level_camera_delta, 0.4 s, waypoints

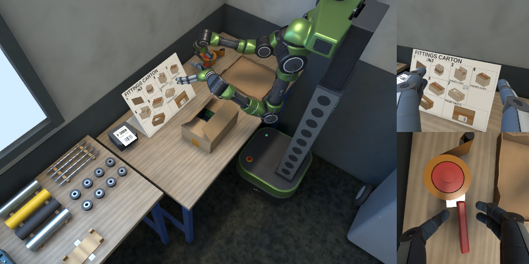R 55 1273 1492, 32 93 20, 86 -19 -48, 48, tips 0 -33 146, 12 32 147, -12 32 147. L -59 1058 1135, -86 26 43, 44 0 90, 126, tips 0 75 146, 12 -75 147, -12 -74 147. Base. Camera 1368, 0 82 58, 100 -1 0

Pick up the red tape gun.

R503519497500501500492t500505500i500495500m500495500 L500500500t500499500i500500500m500500500 B500500500
